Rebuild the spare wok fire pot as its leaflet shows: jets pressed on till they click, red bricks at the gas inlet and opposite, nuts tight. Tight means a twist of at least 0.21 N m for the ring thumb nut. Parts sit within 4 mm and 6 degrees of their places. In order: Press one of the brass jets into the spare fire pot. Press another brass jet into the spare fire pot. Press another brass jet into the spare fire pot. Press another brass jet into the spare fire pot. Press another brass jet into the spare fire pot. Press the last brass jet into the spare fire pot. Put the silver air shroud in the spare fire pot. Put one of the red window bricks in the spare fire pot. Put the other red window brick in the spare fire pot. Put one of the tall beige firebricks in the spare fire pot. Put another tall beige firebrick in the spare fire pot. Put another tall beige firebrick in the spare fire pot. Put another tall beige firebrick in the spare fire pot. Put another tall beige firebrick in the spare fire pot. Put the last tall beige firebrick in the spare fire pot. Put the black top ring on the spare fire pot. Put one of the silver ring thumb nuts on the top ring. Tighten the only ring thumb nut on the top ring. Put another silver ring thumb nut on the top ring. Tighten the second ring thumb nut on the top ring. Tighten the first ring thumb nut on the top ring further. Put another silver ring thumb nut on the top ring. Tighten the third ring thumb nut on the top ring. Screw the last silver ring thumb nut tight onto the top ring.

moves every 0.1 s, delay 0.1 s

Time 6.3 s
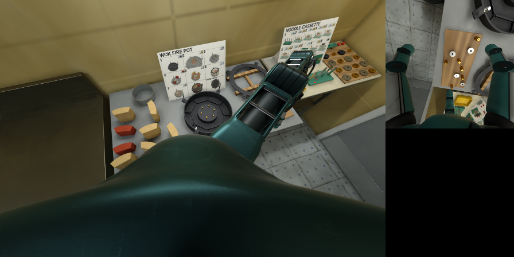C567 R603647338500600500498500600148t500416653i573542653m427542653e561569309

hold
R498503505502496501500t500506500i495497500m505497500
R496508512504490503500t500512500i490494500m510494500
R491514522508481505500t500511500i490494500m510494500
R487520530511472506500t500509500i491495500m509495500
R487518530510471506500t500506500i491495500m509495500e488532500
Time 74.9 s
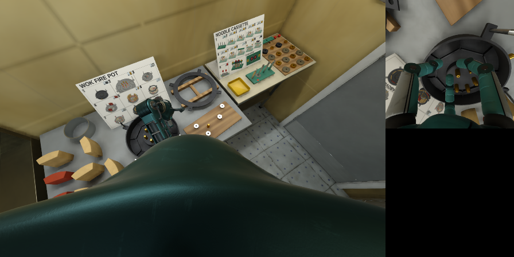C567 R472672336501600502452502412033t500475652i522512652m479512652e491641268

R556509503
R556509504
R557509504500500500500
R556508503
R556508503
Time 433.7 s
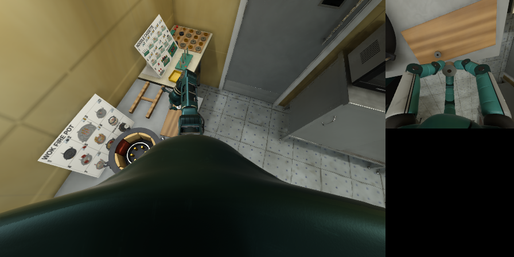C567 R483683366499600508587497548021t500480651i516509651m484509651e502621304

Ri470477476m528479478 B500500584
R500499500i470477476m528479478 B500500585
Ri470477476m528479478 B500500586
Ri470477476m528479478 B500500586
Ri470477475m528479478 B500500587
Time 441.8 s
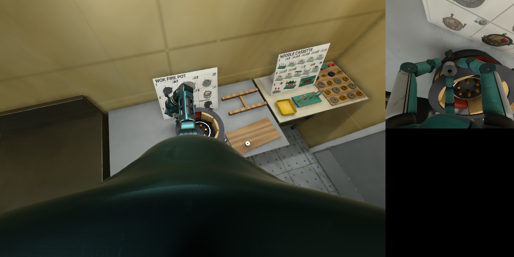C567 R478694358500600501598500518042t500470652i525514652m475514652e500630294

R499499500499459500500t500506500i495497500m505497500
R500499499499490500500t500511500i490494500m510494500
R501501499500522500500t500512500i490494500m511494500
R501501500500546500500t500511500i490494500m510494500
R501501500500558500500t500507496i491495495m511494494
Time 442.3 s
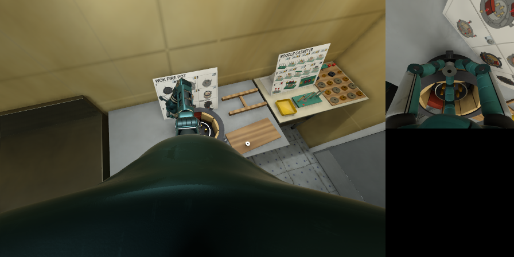C567 R478694358500600500587500550026t500479653i518510653m481511653e499623302

R501501500500562500500t500518489i478487484m524486483
R500502500500562500500t500528481i467481472m534480471
R499500500501562500500m533481473
R500499500501560500500i469482475
R500499500501557500500
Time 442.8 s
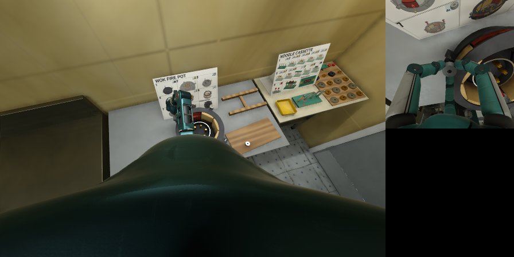C567 R478694358500600499579499439022t500481651i516509651m483510652e500636284

R499499500501544500500t500517491i480488487m521488487
R499498501501516500500t500503499i496498499m504498499
R500498500501487500500t500499500i501500500m499500500
R500498500500463499500t500499500m499500500
R500499500500449499500t500499499i501500499m499501499
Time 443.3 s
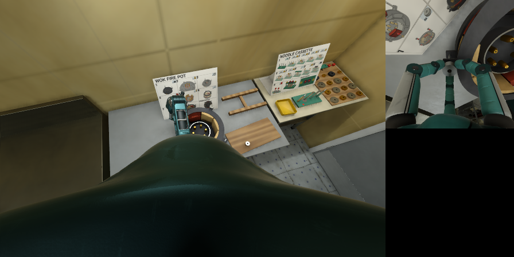C567 R478694358500600500556500417026t500479652i518510652m481511653e498639278

R500500500500442500500t500498499i501501499m498501499
R500501500500439501500t500493500i506504500m494504500
R500500501499438501500t500492501i507504501
R500499501499438500500t500495501
R500499501499439500500m498501500
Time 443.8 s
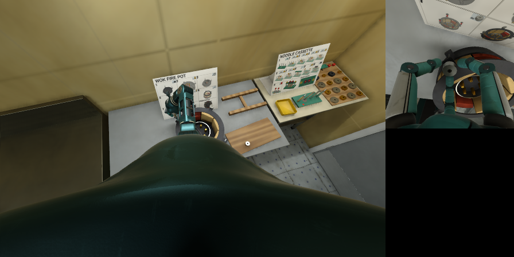C567 R478694358500600500600500507040t500471652i524514652m476514652e500632292

R499500500499446500500t500503500i497498500m503498500
R499500500499474501500t500509500i492495500m508495500
R500500499500506500500t500512500i490494500m510494500
R501501499500535500500t500512500i490494500m510494500
R501500499500553500500t500501499i497498498m504498498
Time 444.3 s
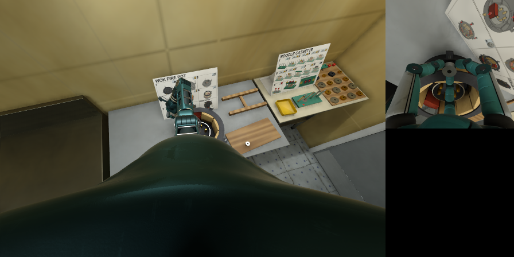C567 R478694358500600500586500550026t500479653i518510653m481511653e499622303

R501501499500561500500t500512492i484491489m519489488
R500501500500562500500t500524485i471484478m530483477
R499500500501563500500t500528482i468482474m532481473
R499499500501562500500t500527483i469482476m532482475
R499499500501559500500t500527484
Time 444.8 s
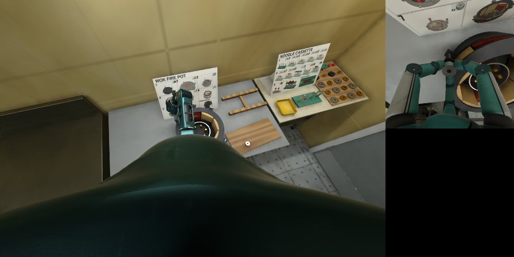C567 R478695358500600499585499448021t500480651i516509651m484509651e500635285

R499499501501554500500t500523487i474484481m527484481
R499498501502530500500t500510496i488493494m512493494
R499498502502501500500t500499500i500500501m501500500
R500498501501474499500t500499500i501500500m499500500
R500499501500455499500t500498499i501500499m499500499
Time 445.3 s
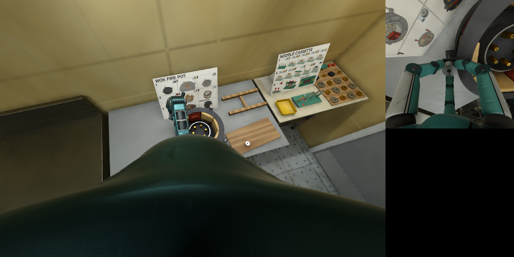C567 R478694358499600500549500413025t500478651i518510652m482510652e498639278

R500500501500444500500t500498500i501500499m499501499
R500500501500440501500t500496500i503502499m496502500
R500500501500439500500t500493501i506504500m493504501
R500499501500438500500t500495501i506504501
R500499501499438500500
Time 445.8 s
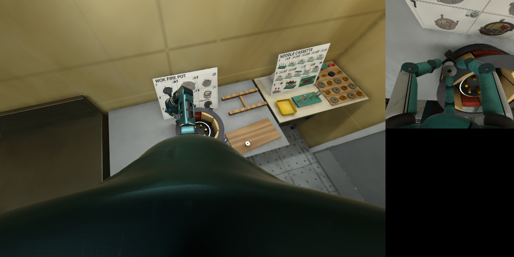C567 R478694358501600501600499496037t500471652i522513651m477513652e500633289

R500499501499439500500i502501501m499500500
R499500500499459500500t500505500i496498500m505497500
R499500499499490500500t500511500i491495500m510494500
R500501499499522500500t500512500i490494500
R501500499500546500500t500511500i490494500m509495500
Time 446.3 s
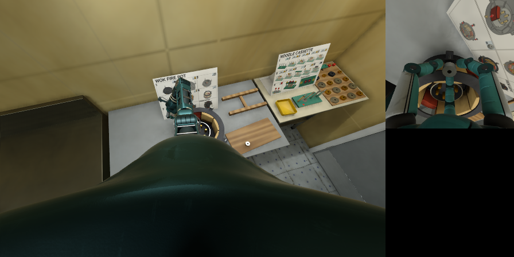C567 R478694358500600500583500556028t500478652i520511652m480511653e498621304

R501500499500558500500t500505497i494497496m509495495
R500501499500562500500t500516490i481489487m523487485
R500502499500562500500t500527482i469482475m533481473
R499500500501562500500t500528482i469482475m534480473
R499499500501560500500m533481474
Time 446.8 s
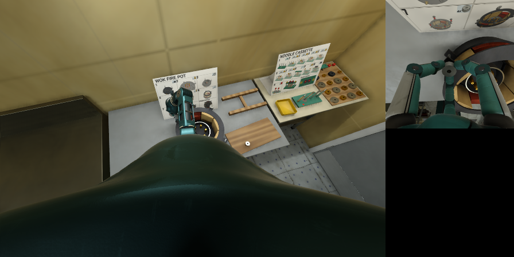C567 R478695358501600498591499458022t500480652i516509651m483510652e500634287

R499499500502557500500i470483477
R499499501502547500500
R499498501502527500500t500527484
hold
Rt500526485i472483479m531481476
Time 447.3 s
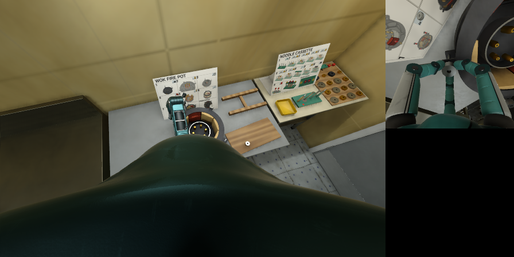C567 R478695358500600499538500407021t500480651i516509650m483510651e498639277

Ri472483479m531481476
Rt500527484i471482477m532481475
Ri471482477m532480475
R499498501500497500500t500517491i481488488m521487487
R499498501500490500500t500503499i496498499m504498499
R499498501500478500500t500499500i501500500m499500500
R499498501500462500500t500499500m499501500
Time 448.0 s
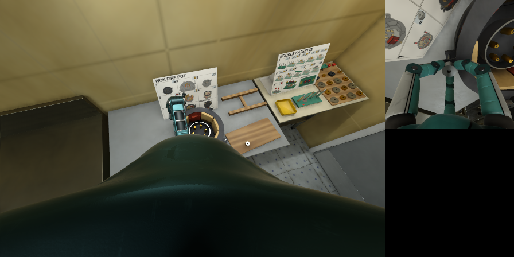C567 R478695358500600499542500409023t500479651i516509651m483510652e498639277

R500499501500449500500t500498499i501500499m499501499
R500500501500442500500i501500499m498501499
R500500501500440501500t500494500i505503500m494504500
R500500501500439501500t500493501i507504501m494504501
R500500501500438500500t500496501m495503501
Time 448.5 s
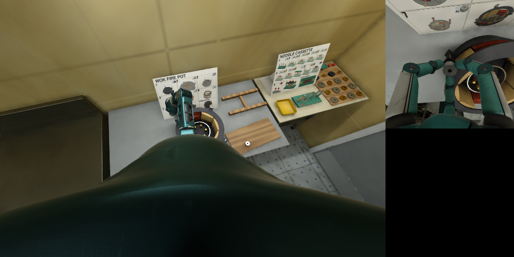C567 R477694358501600500597499474031t500475651i520511651m480512651e500634288

R500500500500438500500t500498501
R500499500499446500500t500502501i498499501m503499501
R500499500499474500500t500508500i492496500m508495500
R500499500499506500500t500512500i490494500m511494500
R501500499500535500500t500512500i489494500m511494500
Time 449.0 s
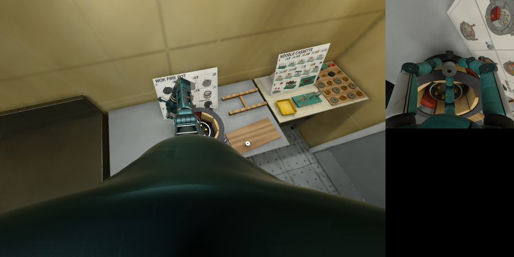C567 R478694358500600500580500560036t500473653i523513653m478513653e498621305

R501500499500553500500t500502499i497498499m505497498
R500501499500561500500t500511493i486492491m517490489
R500501500500562500500t500522486i474485480m529483478
R499500500501562500500t500529482i468481474m534480472
R499499500501562500500t500528483i469482475
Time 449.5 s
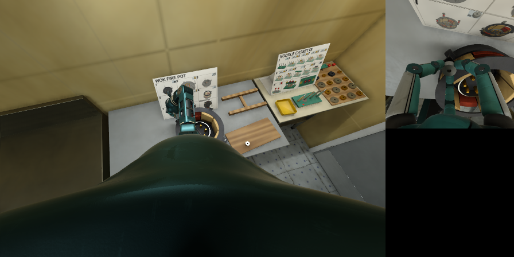C567 R478694358501600499598499478022t500479652i516509651m483510652e500633289

R499499500502559500500i470482476
R499499501501553500500t500524487i473484481m529483479
R499498501501530500500t500510495i488493493m513492493
R499498501501501500500t500499500i500500501m500500501
R500499501501473500500t500499500i501500500m499500500
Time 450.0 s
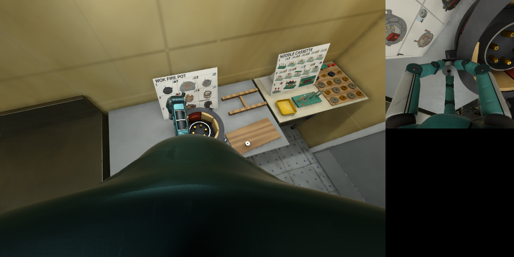C567 R478695358500600499542499409022t500479651i516509651m483510652e498639278

R500499501500455500500t500498500i501500500m499501500
R500500501500444500500t500498500i501500499m499501499
R499500501500440500500t500496500i503502499m496502499
R500500501500439500500t500493500i507504500m493504500
R500500500499439500500t500495500
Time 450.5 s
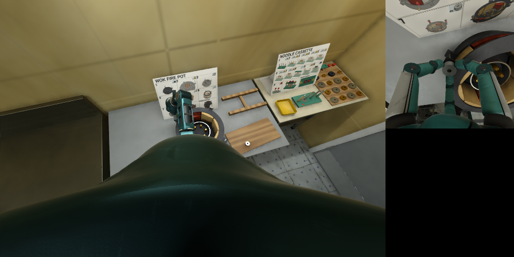C567 R478694358501600500593499464029t500475652i519511651m480511652e500635286

R500500500499438501500
R500500500499438501500t500499501i501501501m500500501
R499499499499459500500t500505501i495497501m506497500
R499499499499490500500t500511501i490494501m511494500
R500500499499522500500t500512500i489494500m512493500
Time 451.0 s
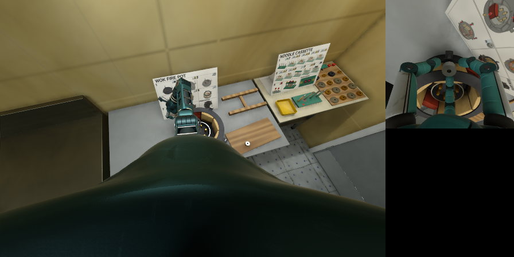C567 R477694358500600501580500559040t500471653i524514653m476514653e498621304

R501500500500546500500t500507499i495497499m502499499
R500500499500558500500t500508495i490494493m512493492
R500500499500562500500t500519488i477487483m526485481
R500500499500563500500t500528482i467481473m535480472
R499499500501562500500i468482475m534481474
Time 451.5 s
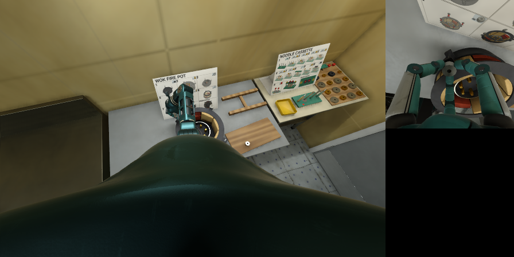C567 R478695358501600499599499489023t500479652i516509651m483510652e500632291

R499498500501560500500i469482476
R499498500502557500500
R499498501502544500500t500517491i480488487m521488487
R499498501502517500500t500503499i496498499m504498499
R499498501501488500500t500499500i501500500m499500500
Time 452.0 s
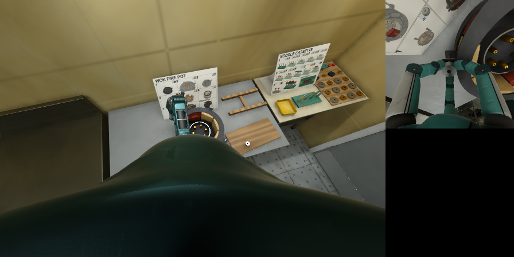C567 R478695358500600499546499411022t500480651i516509651m483510651e498639278

R499498501500464500500t500499500i501500500m499501500
R500499501500449500500t500499499i501500499m499501499
R500500501500442500500t500498500i501500499m498501500
R500500501500439500500t500493500i505503499m494503500
R500500501500438501500t500492501i507504501m494503501
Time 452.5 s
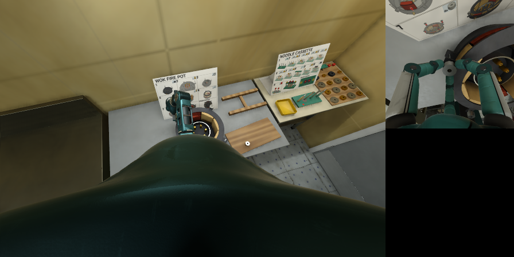C567 R478694358500600500583499444028t500477651i519511652m481511651e500636284

R500500501500438501500t500496501m495503501
R500500501499439500500
R500499500499446500500t500503500i498499500m503499500
R500498500499474500500t500508500i492496500m508495500
R500499499500506500500t500512500i490494500m510494500
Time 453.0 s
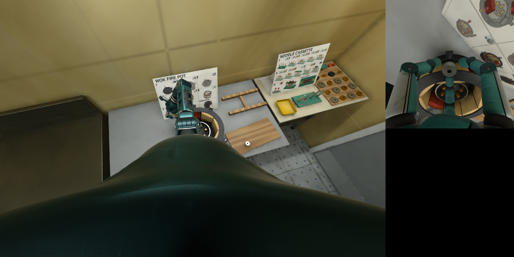C567 R477694358500600500583500556041t500471653i525514652m476514652e498622304

R500500499500535500500t500512500i490494500m510494500
R501500499500553500500t500502498i497498498m504498497
R500501500500561500500t500512492i484491489m519489487
R500501500500562500500t500524484i472484478m531482476
R499500500501562500500t500528483i468482475m533481474
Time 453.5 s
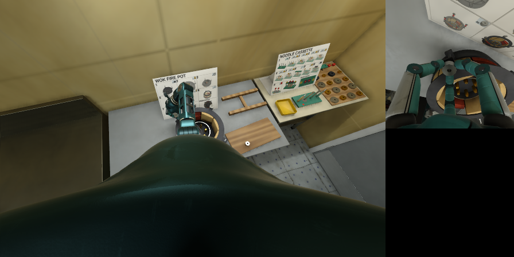C567 R478694358501600499600499500024t500479652i517510651m483510652e500631293

R499499500501562500500
R499499500502559500500i470483477
R499499501501554500500
R499498501501536500500
R499498502501516500500
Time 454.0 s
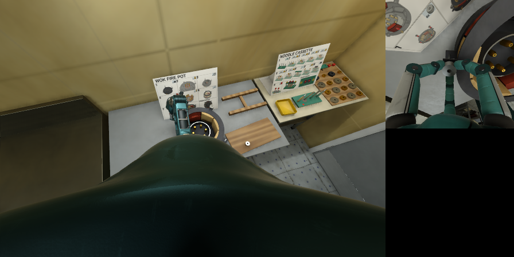C567 R478695358500600499549499413022t500480651i516509650m484509651e498639278

hold
hold
R500498501500492500500t500523487i474484481m528483480
R500498501500482500500t500510496i488493494m513492494
R500499501500465500500t500499500i500500501m500500501
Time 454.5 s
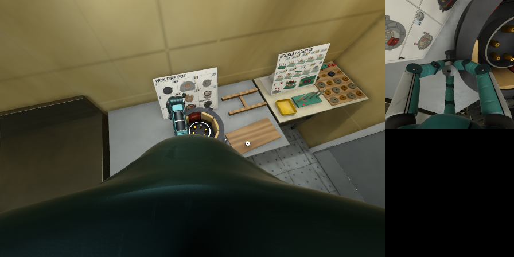C567 R478695358500600500539500408022t500480651i516509650m484509651e498639277

R500499501500452500500i501500500m499500500
R500500501500443500500t500499499i501501499m499501499
R499500501500439501500t500499499i501501499m499501499
R499500501499438501500t500496500i504502500m496502500
R500500500499438500500t500493501i506503501m493504501
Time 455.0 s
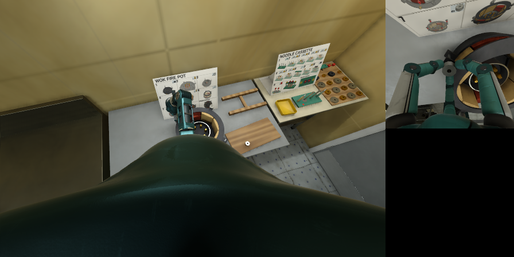C567 R478695358501600500595499468028t500477651i518511651m481511651e500635287

R500499500499438500500t500495501i506503501m493504500
R499499499499440501500t500500501i501500501m500500501
R499499499499464501500t500507501i494496501m508496501
R500499499499497500500t500511500i491495500m510494500
R501500500499528500500t500512500i490494500m511494500
